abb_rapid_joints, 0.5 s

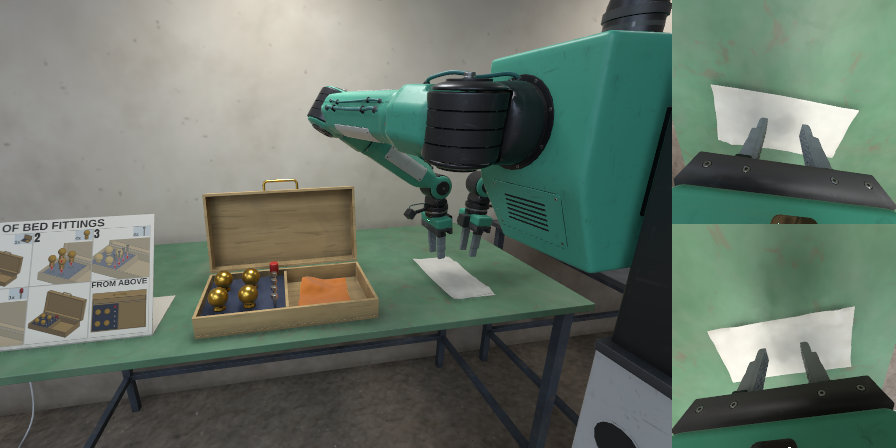R joints 78 33 -104 112 72 -69 -4, 482 -81 91, 2 10 -100, -100 7 -1, 45. L joints 96 17 -125 106 86 -51 -5, 491 22 94, 0 -10 -99, 100 -6 1, 45. Torso joints 720. Base. Camera -374 549 494, 93 -22 -30, -24 -97 -2
T_ROB_R: MoveAbsJ [77.9,32.8,-104.2,111.6,71.9,-69.1,-3.7], vmax, fine, tool0;
T_ROB_R: g_MoveTo 44.7;
T_ROB_L: MoveAbsJ [95.7,17.1,-124.9,105.9,85.7,-50.7,-4.7], vmax, fine, tool0;
T_ROB_L: g_MoveTo 44.6;
Set_torso [720.3];
Set_base [0.0,0.0,0.0];

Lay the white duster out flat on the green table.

T_ROB_R: MoveAbsJ [76.9,32.5,-104.6,110.7,71.0,-68.5,-3.9], vmax, fine, tool0;
T_ROB_L: MoveAbsJ [94.5,16.9,-125.3,105.0,84.8,-50.2,-4.8], vmax, fine, tool0;
